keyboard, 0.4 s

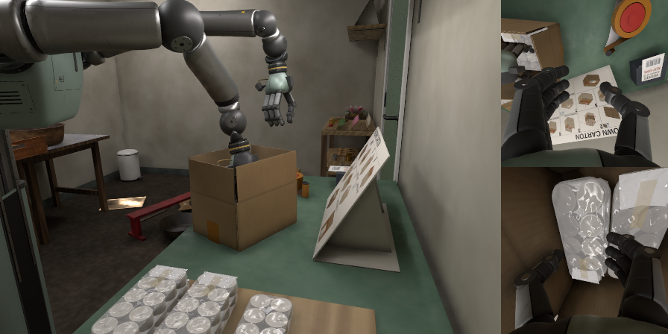R -4 342 873, 21 96 -21, -67 29 68, 66, tips 0 -43 145, 23 41 146, 0 41 147, -23 41 147. L 102 133 1077, 10 99 -9, 71 -1 70, 48, tips 0 34 145, 23 -32 147, 0 -32 147, -23 -32 146. Base. Camera 427, -1 26 97, 100 3 0

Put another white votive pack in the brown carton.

R> a11 r106 w10 i2 j2 z30 thumb 0 -12 0 index 0 14 0 middle 0 14 0 ring 0 15 0
